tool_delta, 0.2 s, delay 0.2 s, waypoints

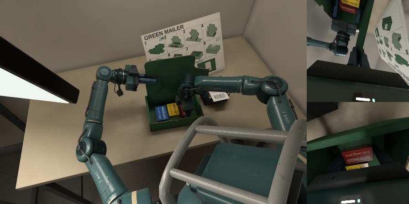R 97 842 535, 0 100 0, 15 0 -99, 90. L -46 668 589, 93 34 13, -14 2 99, 9. Base. Camera 857, -5 82 57, 100 7 0

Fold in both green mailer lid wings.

R500500510501500501500 L502501500500500500495
